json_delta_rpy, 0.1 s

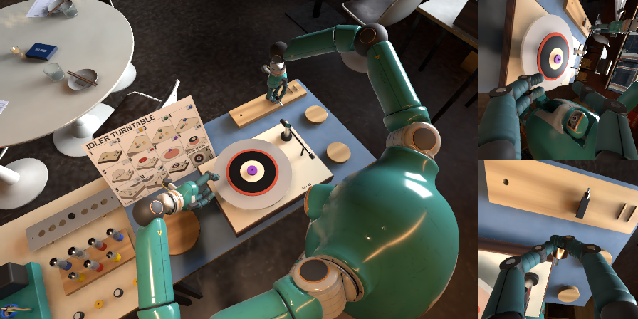R 559 -324 134, -1 -1 -100, -6 -100 1, 7, tips 0 -15 143, 12 -4 143, -12 22 147. L 430 188 281, -4 -77 -64, -2 -64 77, 44, tips 0 31 145, 12 -30 147, -12 -30 146. Base. Camera 112 384 1063, 35 -35 -87, -76 -65 -4

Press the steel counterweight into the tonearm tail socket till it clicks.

{"right": {"position": {"x": -1.8, "y": 14.3, "z": 1.9}, "grip": 0.00, "index": {"index_x": 0.0, "index_y": 0.1, "index_z": 1.1}}}
